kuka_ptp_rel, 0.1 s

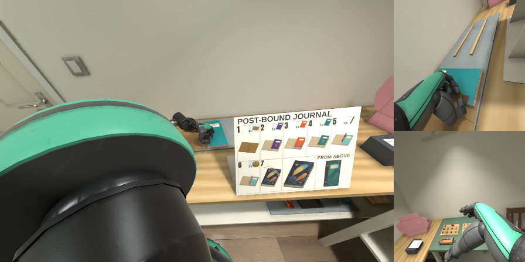R joints 84 118 -32 118 101 -59 72, 379 -427 568, 67 43 -60, 67 -70 24, 96, tips 15 -12 123, 21 106 124, 4 106 125, -13 107 122, -28 104 102. L joints -44 50 38 115 58 -44 15, 368 481 29, 10 -12 -99, -97 -24 -7, 2, tips 19 -34 106, 19 -59 108, 6 -43 65, -10 -41 58, -21 -40 53. Torso joints 270. Base. Head 58 38. Camera 88 73 532, 36 67 -65, 84 -53 -8

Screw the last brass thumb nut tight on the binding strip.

R: PTP_REL {A1 -0.07, A2 -0.05, A3 0.06, A4 -0.01, A5 -0.06, A6 -0.01, A7 0.05}
L: PTP_REL {A1 1.19, A2 2.59, A3 -0.52, A4 -4.11, A5 10.80, A6 -2.46, A7 -14.45}
L: GRIP(0.0)
L: SET_thumb({thumb_x -0.9, thumb_y -0.1, thumb_z 0.3})
L: SET_middle({middle_x 0.0, middle_y -1.0, middle_z -0.8})
L: SET_ring({ring_x 0.1, ring_y -0.6, ring_z -1.4})
L: SET_little({little_x -0.3, little_y -0.8, little_z -2.0})
